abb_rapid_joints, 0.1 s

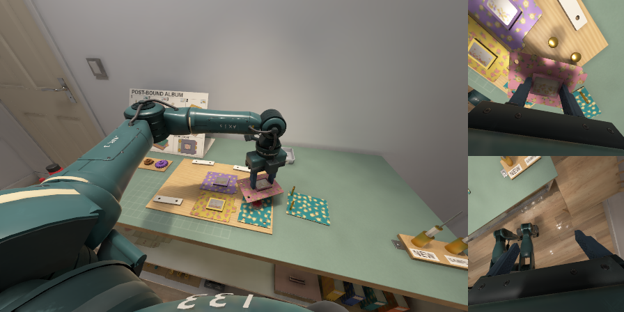R joints 15 126 0 120 128 -87 24, 304 -372 252, 0 0 -100, 0 -100 0, 110. L joints 93 35 -93 97 -88 89 111, 472 140 77, -1 1 -100, 75 -66 -1, 55. Torso joints 309. Base. Head 29 36. Camera 106 43 452, 71 39 -59, 49 -87 0
T_ROB_R: MoveAbsJ [14.8,126.1,0.1,119.9,128.5,-86.5,23.9], vmax, fine, tool0;
T_ROB_R: g_MoveTo 110.0;
T_ROB_L: MoveAbsJ [92.8,35.4,-93.4,97.4,-87.9,88.7,110.8], vmax, fine, tool0;
T_ROB_L: g_MoveTo 54.8;
Set_torso [308.8];
Set_base [0.0,0.0,0.0];
Set_head [29.1,36.0];

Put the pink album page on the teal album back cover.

T_ROB_R: MoveAbsJ [14.8,126.0,0.1,119.9,128.5,-86.5,23.8], vmax, fine, tool0;
T_ROB_L: MoveAbsJ [92.2,27.0,-92.7,91.3,-88.1,88.4,103.3], vmax, fine, tool0;
T_ROB_L: g_MoveTo 44.9;
Set_base [-0.2,0.2,0.0];
